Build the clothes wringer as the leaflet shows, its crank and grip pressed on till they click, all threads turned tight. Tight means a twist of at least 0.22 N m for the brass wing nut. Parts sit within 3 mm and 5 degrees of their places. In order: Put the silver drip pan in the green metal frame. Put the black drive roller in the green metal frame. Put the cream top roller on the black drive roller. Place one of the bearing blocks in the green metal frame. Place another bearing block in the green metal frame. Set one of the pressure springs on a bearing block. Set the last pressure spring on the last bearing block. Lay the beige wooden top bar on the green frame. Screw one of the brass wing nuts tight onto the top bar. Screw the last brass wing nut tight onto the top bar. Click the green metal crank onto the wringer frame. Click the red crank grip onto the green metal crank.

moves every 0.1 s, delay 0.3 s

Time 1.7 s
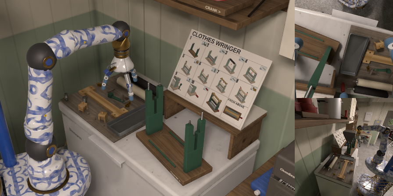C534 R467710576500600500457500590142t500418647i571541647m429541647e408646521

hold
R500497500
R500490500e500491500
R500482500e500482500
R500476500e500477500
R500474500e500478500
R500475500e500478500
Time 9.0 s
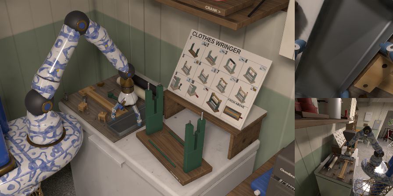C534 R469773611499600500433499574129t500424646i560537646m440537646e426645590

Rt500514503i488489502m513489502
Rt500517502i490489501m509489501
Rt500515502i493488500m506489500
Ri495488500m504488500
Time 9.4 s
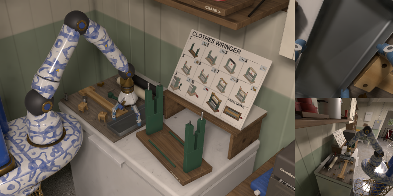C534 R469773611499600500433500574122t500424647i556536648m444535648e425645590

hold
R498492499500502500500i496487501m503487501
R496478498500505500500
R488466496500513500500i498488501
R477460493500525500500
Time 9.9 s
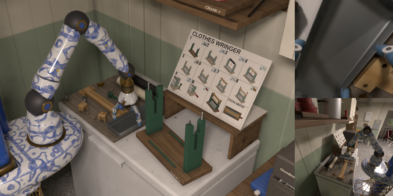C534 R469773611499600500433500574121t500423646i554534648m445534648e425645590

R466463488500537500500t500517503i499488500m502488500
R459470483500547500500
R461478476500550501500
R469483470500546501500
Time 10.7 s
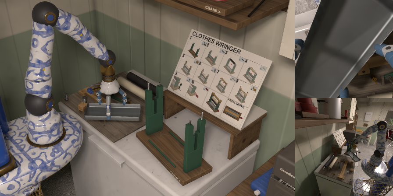C534 R448751597500600501520499598122t500422645i555533648m445533648e399628567

R545501446499514500500
R550502449498512500500e534512522
R554506453498512500500t500519504m501489501
R555512457498514499500
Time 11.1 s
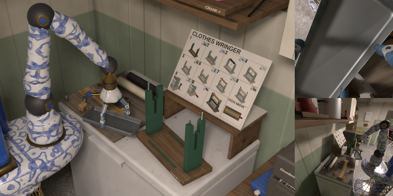C534 R457750576499600502550499587122t500422645i555533648m445533648e405629566

R555519459499517499500
R554524462499520499500
R547526469499520499500
R535523478499517499500
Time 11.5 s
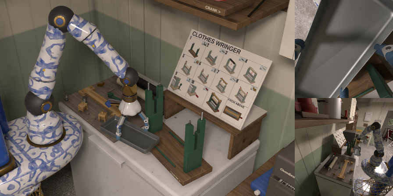C534 R480753558499600501566500575122t500422646i555533648m445533648e425638573

R522515486500511498500
R510507493500505498500
hold
hold
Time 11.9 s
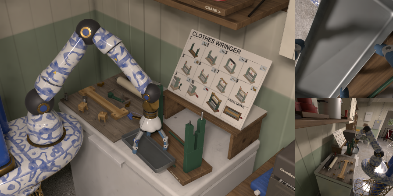C534 R497763547498600500583501556122t500422646i555533648m445533648e442650573

hold
R508500505499500499500e503505508
R517500511
R525501517499500500500
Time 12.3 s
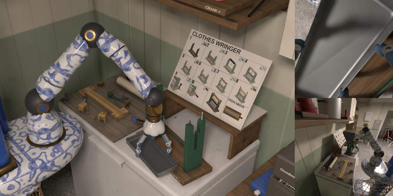C534 R499764546500600501584500554122t500422646i555533648m445533648e443650573

R530501520499500501500
R532502521498500502500
R531502520498500502500
R526504516498500502500
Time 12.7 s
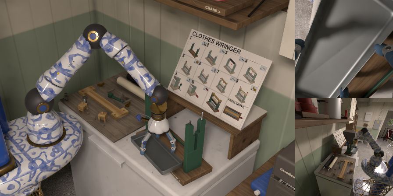C534 R506765551500600500584500554122t500422646i555533648m445533648e447656578

R519505512498500502500
R513505508499500502500
R510503506499500501500
R507501504
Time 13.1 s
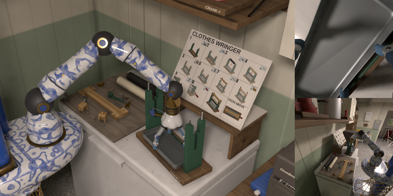C534 R518766558496600496584505553122t500422646i555533648m445533648e453666581

R505500504
R502500502501500499500
R501500501502500498500
R500502500503500496500
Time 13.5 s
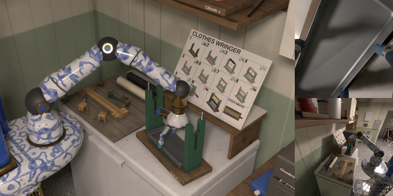C534 R522768561494600495584508553122t500422646i555533648m445533649e455669581

R499503500503500494500
R499502499
R499501499501500498500
R499501500501500499500
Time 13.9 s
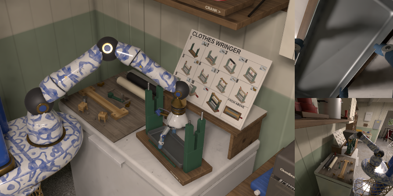C534 R522768561498600498585503553122t500421645i555532648m445532649e454667580

hold
R500500500
hold
R500501500t500516504i498495501m502495500
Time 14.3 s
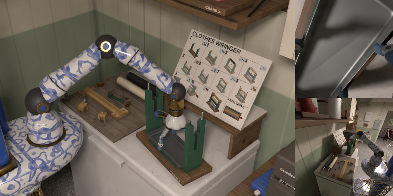C534 R522769561501600500585499553122t500421645i555532648m445532649e454665579

R499501499t500505501i500497500m500498500
R499500499t500499500i501500500m499500500
R499500499t500498500i501500500
Rt500498500i502500500m498500500
R498499499t500498500i503500500m497500500
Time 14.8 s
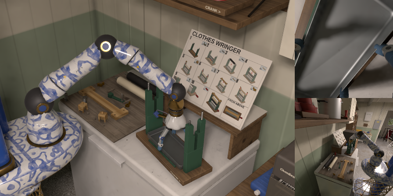C534 R521769561501600500585499553123t500421645i555533648m445533648e454665579

Rt500497500i508503500m493503500
R499495499i514507499m487506499e498500503
R500491500t500501501i514507498m485507497
R500483501t500503501i506503499m493503498
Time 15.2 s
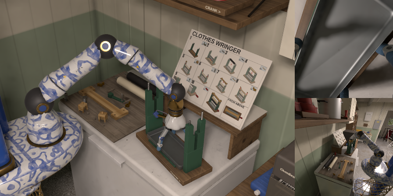C534 R521769560501600500585499553128t500417645i557534648m443534649e453665579

R500479500t500504501m499501499
R499485500i498499500
R500494500m501500500
hold
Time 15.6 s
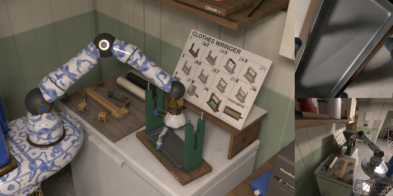C534 R521764560501600500585499553142t500418646i571541646m429540647e451663580

hold
R495488498t500504501i497498500m502499500
R489476495t500509501i492496500m507496500
R474473490500499500500t500512500i489494500m510494500
